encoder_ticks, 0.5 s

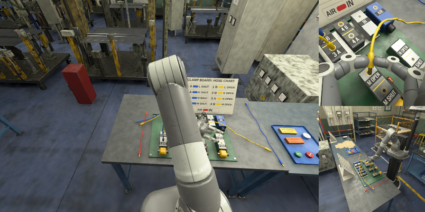R joints -12 43 -28 134 55 -34 104, 503 -284 130, 33 -67 -66, -86 -50 8, 6, tips 0 -17 158, 30 113 166, 0 12 160, -30 112 166. Torso joints 893. Base. Head -13 45. Camera 19 138 905, 69 -16 -71, -22 -97 0
1916,2536,1726,3571,2672,1657,3231,6,0,-17,158,30,113,166,0,12,160,-30,112,166,893,0,0,2048,1901,2562

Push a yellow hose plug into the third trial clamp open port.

1903,2674,1759,3580,2704,1385,3439,0,0,-6,153,30,108,169,0,-4,150,-30,109,168,893,0,0,2048,1901,2562
